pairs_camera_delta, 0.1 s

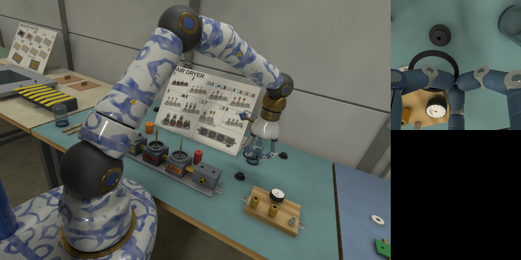R 210 90 743, -12 86 49, 96 -2 28, 4, tips 0 -10 132, 8 6 132, -8 5 132. Base. Camera 510, 13 -87 -48

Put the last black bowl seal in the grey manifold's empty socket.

position x=-44 y=-21 z=-8 rotation rx=+0.6 ry=-8.5 rz=-4.3 grip=-4 thumb thumb_x=+0 thumb_y=+4 thumb_z=-3 index index_x=-3 index_y=-5 index_z=-3 middle middle_x=+5 middle_y=-4 middle_z=-4 | base forward=+0 left=+0 turn_left=+0.0
